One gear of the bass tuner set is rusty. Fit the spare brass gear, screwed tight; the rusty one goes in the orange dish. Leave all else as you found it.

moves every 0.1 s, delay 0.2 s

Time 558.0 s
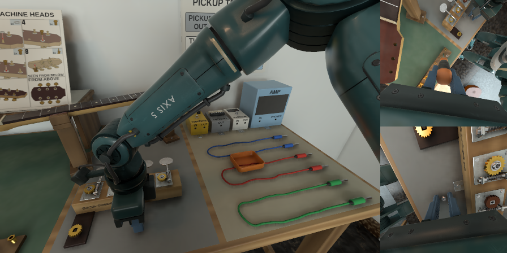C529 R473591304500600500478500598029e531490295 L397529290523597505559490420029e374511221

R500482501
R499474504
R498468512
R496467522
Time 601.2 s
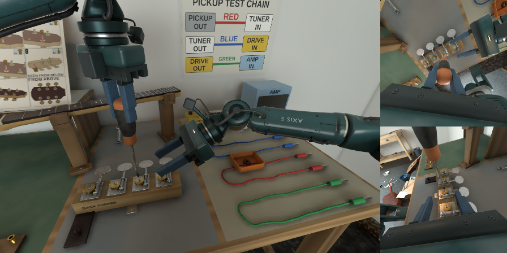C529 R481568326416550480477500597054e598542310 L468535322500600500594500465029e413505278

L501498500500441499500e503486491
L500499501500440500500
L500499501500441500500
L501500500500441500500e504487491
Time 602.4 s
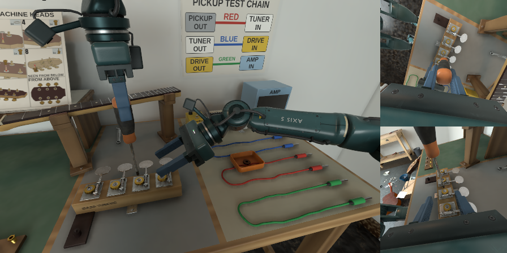C529 R481568326416550480477500597054e598542310 L469534323500600500442500582029e420487266

L500500500500441500500
L499500500500441500500
L499499500500441500500
L500499500500441500500e507495495
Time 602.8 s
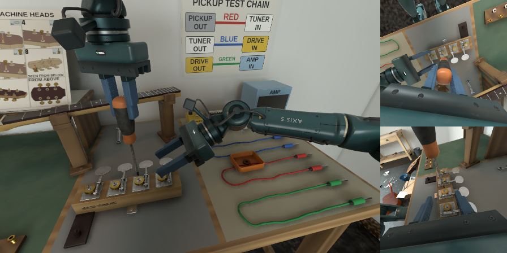C529 R481568326416550480477500597054e598542310 L469534323500600500401500510029e425483263

L500500499500440500500e502499499
L500500500500440500500e499501501
L499500500500441500500e501500500
L500500500500441500500e501500500
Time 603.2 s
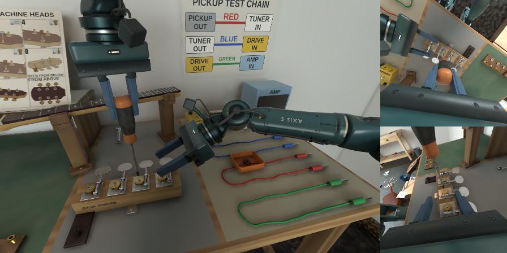C529 R481568326416550480477500597054e598542310 L469534323500600500427500432029e426481262

L500500499500440500500e501500500
L500499499500441500500e503497498
L500500500500440500500
L501500500500441500500
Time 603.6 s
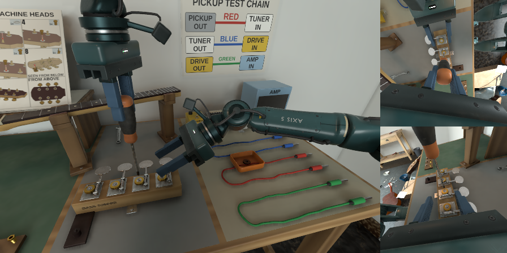C529 R481568326416550480477500597054e598542310 L468534323499600500503500400029e427481261

L501500500500443500500
L500499499500458500500
L500499500500476500500
L500500500500490500500
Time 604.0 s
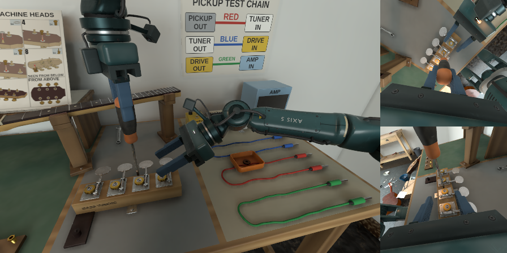C529 R481568326416550480477500597054e598542310 L469534323500600500571500429029e433477258

L500500500500497500500
hold
hold
L500504500500500500500
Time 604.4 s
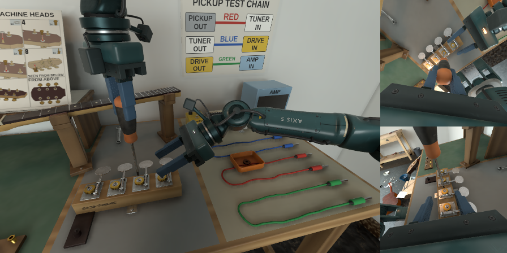C529 R481568326416550480477500597054e598542310 L469534323500600500577500436029e434477258

L500507500
L500508500
L500507500
L500506500
L500504500500502500500
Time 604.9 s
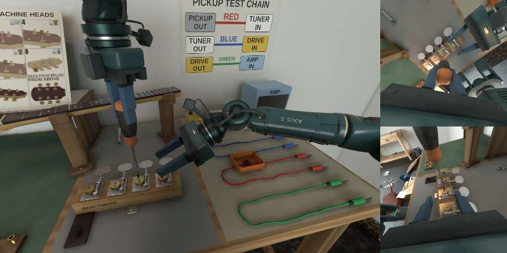C529 R481568326416550480477500597054e598542310 L469536323500600500577500436029e433477258

L500503500500515500500
L500503500500530500500
L500503501500546500500
L500503501500557500500
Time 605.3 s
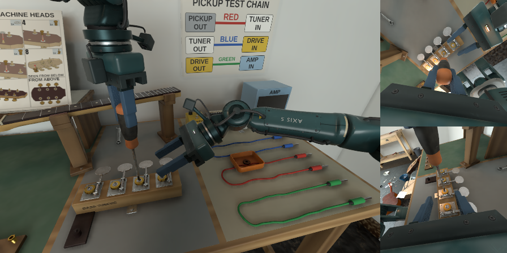C529 R481568326416550480477500597054e598542310 L469537323499600500568500427029e431479259

L499503501500562499500e482512510
L499503501500562499500
L500503501500563500500
L500502501500563500500
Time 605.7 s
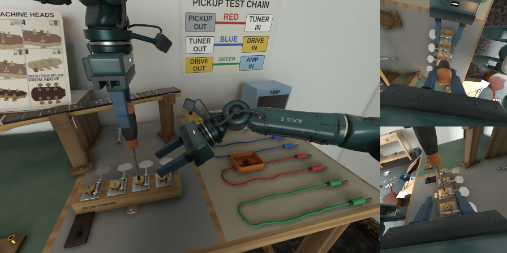C529 R481568326416550480477500597054e598542310 L468537323499600500495500400029e424483263

L500502501500563499500
L499502501500563499500
L500502501501563500500e489514509
L500502501501562500500
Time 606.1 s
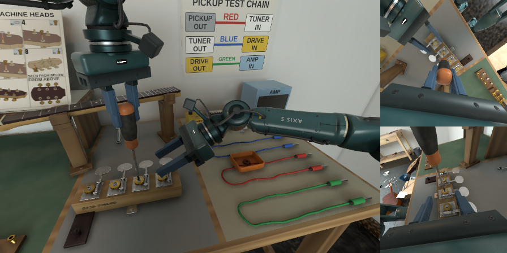C529 R481568326416550480477500597054e598542310 L469537323499600500419499441029e419489268

L500502501501562500500
L500502501501564500500
L500502501501563500500e493513509
L500502501501563500500
